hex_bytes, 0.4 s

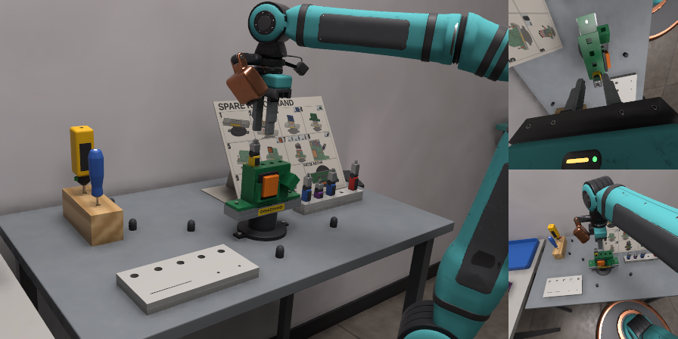R 36 221 1075, -1 100 -1, 63 0 -77, 32. Camera 474, 2 29 96, 100 -7 0

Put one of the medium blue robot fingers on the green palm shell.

C0874F9CE800800800B61
